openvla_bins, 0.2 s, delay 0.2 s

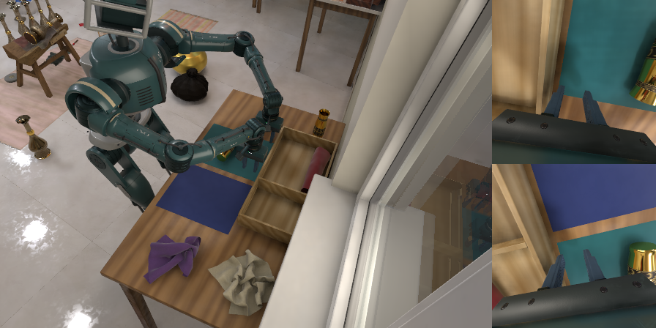R 16 12 1376, -7 66 75, -92 -33 20, 36. L 90 -113 1499, -7 65 75, -92 -34 21, 36. Base. Camera 1102, 6 -65 -76

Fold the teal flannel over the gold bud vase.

128 133 133 128 128 128 83 128 132 132 128 127 128 83 128 128 128
